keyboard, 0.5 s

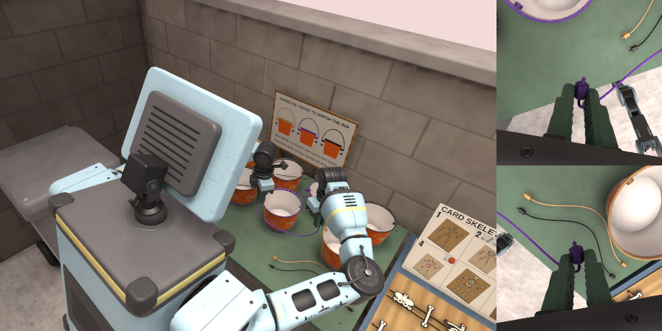R 290 822 690, 1 100 -1, 93 -1 36, 12. L 88 823 798, -1 100 -1, 26 -1 -97, 13. Base. Camera 1081, 3 64 77, 100 -5 0

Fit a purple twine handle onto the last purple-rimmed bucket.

R> a17 f3 w71 q36 x12 L> a6 f4 w44 e30 x12
